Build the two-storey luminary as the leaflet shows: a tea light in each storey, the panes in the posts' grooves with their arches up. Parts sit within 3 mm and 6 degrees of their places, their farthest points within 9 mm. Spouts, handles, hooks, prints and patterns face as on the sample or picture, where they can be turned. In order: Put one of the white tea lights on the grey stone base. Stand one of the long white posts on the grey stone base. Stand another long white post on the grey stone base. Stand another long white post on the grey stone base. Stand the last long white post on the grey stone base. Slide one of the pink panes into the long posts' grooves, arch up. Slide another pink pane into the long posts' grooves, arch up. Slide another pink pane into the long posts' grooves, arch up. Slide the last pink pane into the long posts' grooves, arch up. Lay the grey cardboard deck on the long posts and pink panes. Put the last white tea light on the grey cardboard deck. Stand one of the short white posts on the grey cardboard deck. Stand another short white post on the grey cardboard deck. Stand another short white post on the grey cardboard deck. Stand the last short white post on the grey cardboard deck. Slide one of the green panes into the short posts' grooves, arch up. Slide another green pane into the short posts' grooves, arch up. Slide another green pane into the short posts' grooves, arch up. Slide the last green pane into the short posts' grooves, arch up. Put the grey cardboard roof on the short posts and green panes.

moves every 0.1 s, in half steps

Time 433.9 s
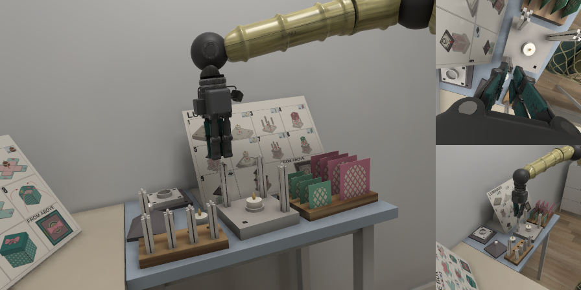C511 R496536429499600500535501406024e616466429

R446484463500504500500
R427498451500506500500
R419500443500506500500
R415500437500506500500
R415500439500506500500
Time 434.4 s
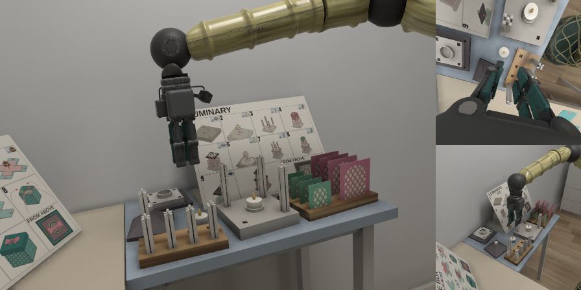C511 R475536414500600500530500404029e596464423

R415502439502506501500
R417502440501506503500
R427504446499506502500
R441508459
R467516476
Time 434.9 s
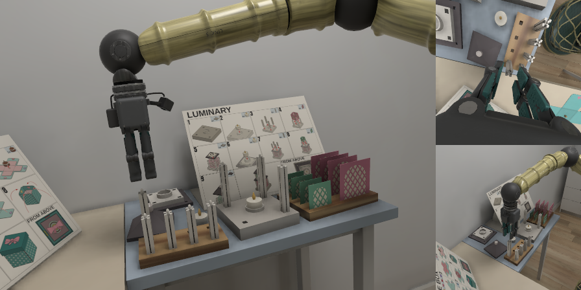C511 R455537401500600500525500403029e575465414

R487520488
R496514498
hold
hold
hold
hold
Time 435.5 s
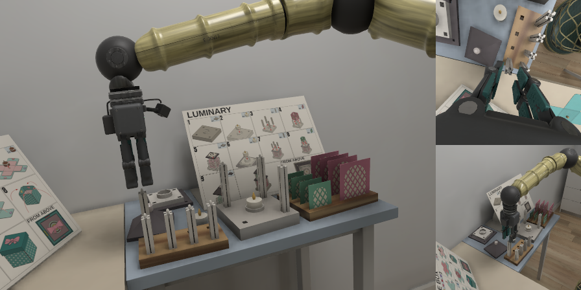C511 R454540400500600500525500403029e573466414

hold
hold
R503510499500502500500
R503524499
R501540498
R501550498
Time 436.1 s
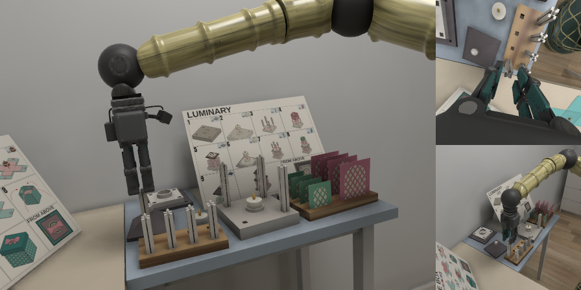C511 R455545400499600500525500403029e572468415

R500542500
R500528500
R501512498
R501504498
hold
